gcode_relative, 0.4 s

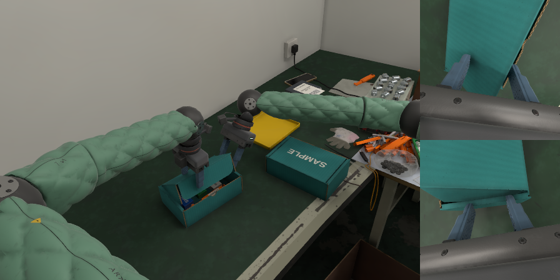R 827 -215 834, 1 56 -83, 100 0 2, 51. L 804 -52 882, 12 0 -99, -99 -1 -12, 62. Base. Camera 158 338 1557, 65 -48 -59, -65 -76 -10

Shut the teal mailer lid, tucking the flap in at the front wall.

T1 G91 G1 X0.0 Y-0.1 Z-0.3 A0.0 B0.0 C0.0 S51.2
T2 G91 G1 X-12.0 Y-0.6 Z-21.3 A0.1 B-12.4 C0.4 S57.3
